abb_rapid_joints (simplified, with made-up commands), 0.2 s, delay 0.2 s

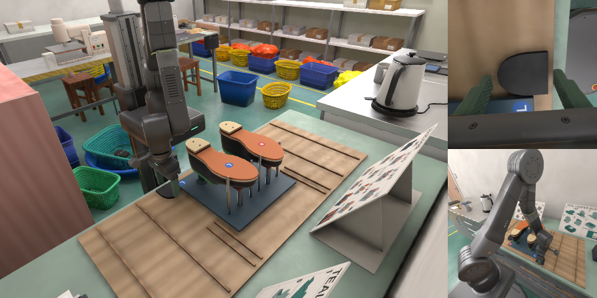R joints 27 48 110 2 23 -118, 365 -224 35, 0 1 -100, -100 0 0, 78. Torso joints 505. Base. Camera 997 -575 650, -59 58 -56, 71 70 -3
MoveAbsJ [26.8,47.7,109.9,2.1,22.6,-118.5], v10, fine, tool0;
g_MoveTo 77.7;
Set_torso [505.2];
Set_base [0.0,0.0,0.0];

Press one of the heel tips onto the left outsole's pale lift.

MoveAbsJ [26.8,49.7,109.7,2.2,20.7,-118.6], v40, fine, tool0;
Set_base [-0.1,0.1,0.0];
